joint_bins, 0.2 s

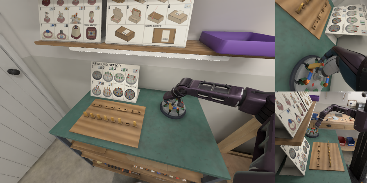R joints 101 62 -110 105 76 -55 -7, 515 -274 980, 7 -41 -91, 66 70 -26, 6, tips 13 26 104, 13 51 105, 6 37 56, -8 34 50, -18 34 45. Torso joints 688. Base. Head -7 39. Camera 136 -14 1420, 77 -10 -63, -13 -99 0

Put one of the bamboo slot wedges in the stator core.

127 128 128 128 127 129 128 0 128 128 128 128 128 128 128 128 128 128 128 128 128 128 128 128 128 128 128 128 128
